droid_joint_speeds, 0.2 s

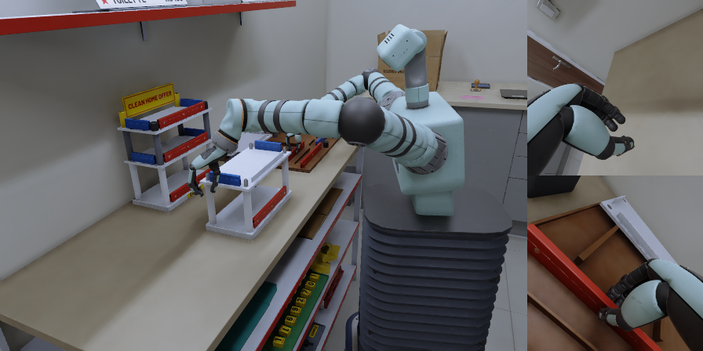R joints 59 99 -63 126 70 -66 94, 470 -376 914, 0 -1 -100, 96 -26 0, 6, tips 13 29 105, 18 48 106, 3 49 105. L joints 127 81 -113 92 104 -78 89, 592 382 1091, 0 1 -100, -87 -50 -1, 18, tips 12 -24 105, 18 -55 106, 3 -55 105. Torso joints 213. Base. Camera 274 1212 1507, 19 -90 -40, -98 -18 -5

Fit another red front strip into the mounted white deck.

[0.14, 0.09, 0.09, 0.05, 0.29, -0.13, -0.08, 1.00, 0.000, 0.000, 0.000, 0.000, 0.000, 0.000, 0.000, 0.000, 0.000, 0.00, 0.00, 0.00, 0.00, 0.00, 0.00, 0.00, 0.77, 0.000, 0.000, 0.000, 0.000, 0.000, 0.000, 0.000, 0.000, 0.000, 0.000, 0.000, 0.000, 0.00]
